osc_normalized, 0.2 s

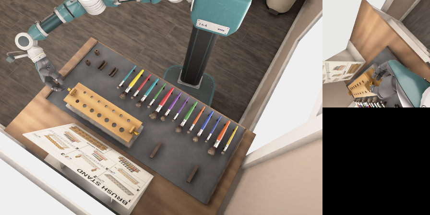R 494 -521 100, 27 96 1, 36 -9 -93, 18, tips 15 30 125, 24 64 126, 6 63 126, -10 40 66, -21 39 59. Base. Camera 849 -14 1083, -37 -7 -92, -31 95 6

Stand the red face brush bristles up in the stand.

[0.000, 0.000, 0.000, 0.000, 0.000, 0.000, 0.62, 0.000, 0.000, 0.000, 0.000, 0.000, 0.000, 0.000, 0.000, 0.000, 0.000, 0.000, 0.000, 0.000, 0.000, 0.000, -0.002, -0.002, -0.006]
